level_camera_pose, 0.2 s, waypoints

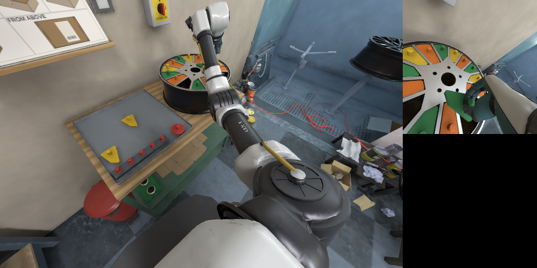R 55 320 711, 0 100 -1, 6 1 100, 8, tips 15 34 124, 24 56 126, 6 59 125, -9 40 63, -21 38 55. Base. Head -40 49. Camera 1371, 4 80 60, 100 -5 0
R514580428500600499506501600008t500500500i500500500m500500500r500500500l500500500 B500500500 E500500

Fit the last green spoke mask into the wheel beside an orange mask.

R527583435500600500522500598000t501511496i498494498m501496499l501500501
